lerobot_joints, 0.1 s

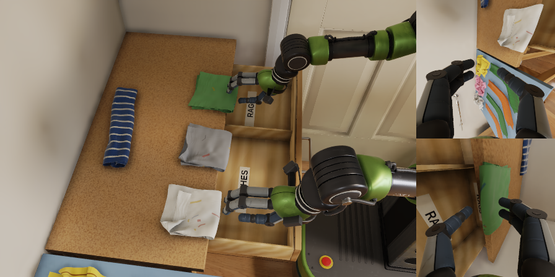R joints -9 -13 100 -3 -70 10, 514 -174 771, 83 0 -55, 55 0 83, 46, tips 0 -32 146, 12 31 147, -12 31 147. L joints 18 -16 134 6 -100 -17, 473 297 961, 85 -1 -53, -53 1 -85, 40, tips 0 29 145, 12 -28 147, -12 -28 146. Torso joints 644. Base. Camera 464 633 1697, 10 -56 -82, -99 -14 -3
{"right_j1.pos": -9.4, "right_j2.pos": -13.3, "right_j3.pos": 99.7, "right_j4.pos": -2.8, "right_j5.pos": -70.0, "right_j6.pos": 10.0, "right_grip.pos": 37, "right_thumb_x.pos": 0.0, "right_thumb_y.pos": -32.3, "right_thumb_z.pos": 145.6, "right_index_x.pos": 11.5, "right_index_y.pos": 30.8, "right_index_z.pos": 146.9, "right_middle_x.pos": -11.5, "right_middle_y.pos": 31.0, "right_middle_z.pos": 146.6, "left_j1.pos": 18.0, "left_j2.pos": -16.4, "left_j3.pos": 133.8, "left_j4.pos": 5.6, "left_j5.pos": -100.1, "left_j6.pos": -16.9, "left_grip.pos": 32, "left_thumb_x.pos": 0.0, "left_thumb_y.pos": 29.2, "left_thumb_z.pos": 145.3, "left_index_x.pos": 11.5, "left_index_y.pos": -27.7, "left_index_z.pos": 146.7, "left_middle_x.pos": -11.5, "left_middle_y.pos": -27.9, "left_middle_z.pos": 146.4, "t1.pos": 644.0, "forward.pos": 0.0, "left.pos": 0.0, "turn_left.pos": 0.0}

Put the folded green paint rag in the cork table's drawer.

{"right_j1.pos": -8.5, "right_j2.pos": -10.6, "right_j3.pos": 96.9, "right_j4.pos": -2.4, "right_j5.pos": -68.6, "right_j6.pos": 9.1, "right_grip.pos": 37, "right_thumb_x.pos": 0.0, "right_thumb_y.pos": -32.4, "right_thumb_z.pos": 145.5, "right_index_x.pos": 11.5, "right_index_y.pos": 30.9, "right_index_z.pos": 146.8, "right_middle_x.pos": -11.5, "right_middle_y.pos": 31.4, "right_middle_z.pos": 146.5, "left_j1.pos": 18.0, "left_j2.pos": -16.4, "left_j3.pos": 133.8, "left_j4.pos": 5.6, "left_j5.pos": -100.1, "left_j6.pos": -16.9, "left_grip.pos": 32, "left_thumb_x.pos": 0.0, "left_thumb_y.pos": 30.1, "left_thumb_z.pos": 145.2, "left_index_x.pos": 11.5, "left_index_y.pos": -28.0, "left_index_z.pos": 146.4, "left_middle_x.pos": -11.5, "left_middle_y.pos": -28.7, "left_middle_z.pos": 146.4, "t1.pos": 644.0, "forward.pos": 0.0, "left.pos": 0.0, "turn_left.pos": 0.0}
